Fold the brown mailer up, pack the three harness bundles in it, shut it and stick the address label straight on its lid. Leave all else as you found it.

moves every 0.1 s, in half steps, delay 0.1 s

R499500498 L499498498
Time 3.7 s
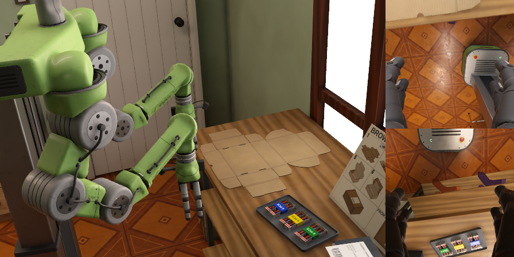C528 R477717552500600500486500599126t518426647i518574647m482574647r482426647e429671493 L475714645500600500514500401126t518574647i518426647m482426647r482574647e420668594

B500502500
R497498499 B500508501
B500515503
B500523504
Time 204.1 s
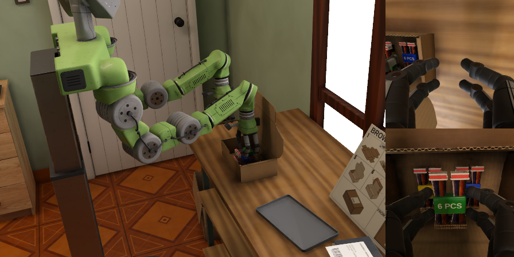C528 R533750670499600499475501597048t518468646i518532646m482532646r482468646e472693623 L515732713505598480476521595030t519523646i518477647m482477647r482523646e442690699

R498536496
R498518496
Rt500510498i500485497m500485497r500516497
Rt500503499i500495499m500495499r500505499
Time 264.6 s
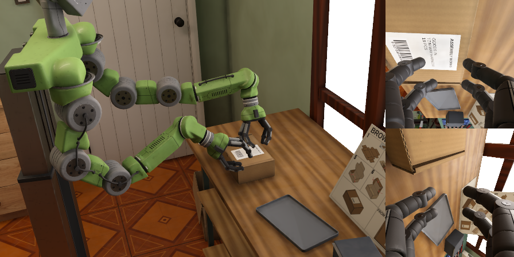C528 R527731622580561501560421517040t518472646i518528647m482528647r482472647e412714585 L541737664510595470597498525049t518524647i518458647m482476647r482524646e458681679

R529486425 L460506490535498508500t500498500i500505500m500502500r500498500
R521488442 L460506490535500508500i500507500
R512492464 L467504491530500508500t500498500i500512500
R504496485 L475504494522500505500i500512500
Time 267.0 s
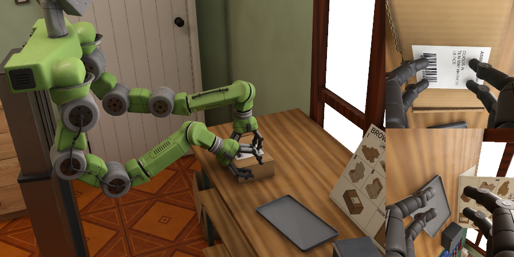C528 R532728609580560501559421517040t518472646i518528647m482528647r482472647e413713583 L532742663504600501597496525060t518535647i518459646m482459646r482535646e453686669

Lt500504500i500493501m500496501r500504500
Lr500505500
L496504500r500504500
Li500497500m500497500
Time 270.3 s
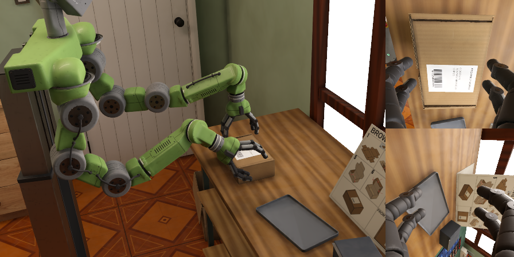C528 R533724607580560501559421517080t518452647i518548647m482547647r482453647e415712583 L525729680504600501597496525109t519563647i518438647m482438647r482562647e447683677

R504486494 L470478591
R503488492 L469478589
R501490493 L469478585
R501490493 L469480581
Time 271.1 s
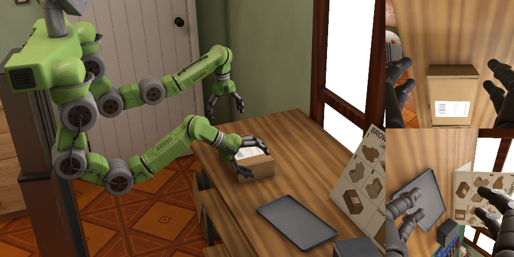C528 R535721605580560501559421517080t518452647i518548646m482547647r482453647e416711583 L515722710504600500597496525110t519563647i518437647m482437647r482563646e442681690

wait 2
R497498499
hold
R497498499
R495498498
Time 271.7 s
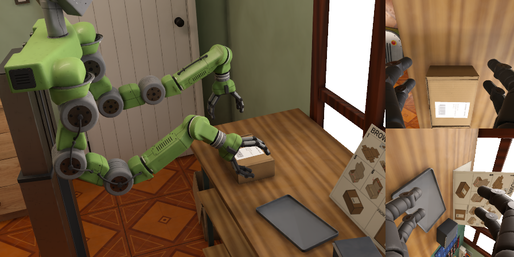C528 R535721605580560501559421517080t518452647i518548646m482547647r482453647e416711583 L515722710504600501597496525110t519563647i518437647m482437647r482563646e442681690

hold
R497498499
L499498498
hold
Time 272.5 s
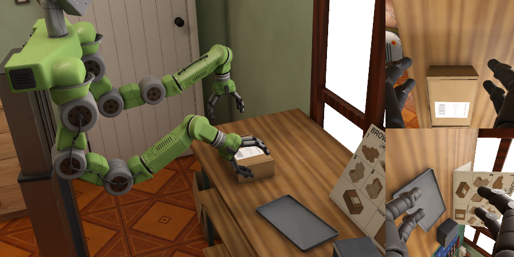C528 R535721605580560501559421517080t518452647i518548646m482547647r482453647e416711583 L516722710504600501597496525110t519563647i518437647m482437647r482563646e442681690

hold
hold
hold
hold
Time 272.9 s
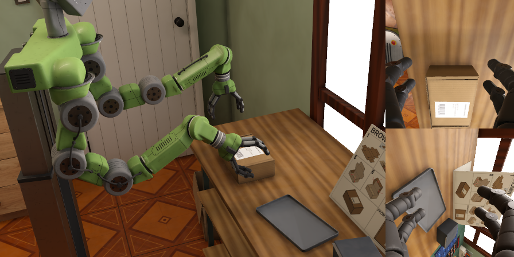C528 R535720605580560501559421517080t518452647i518548646m482547647r482453647e416711583 L516722710504600501597496525110t519563647i518437647m482437647r482563646e442681690

done
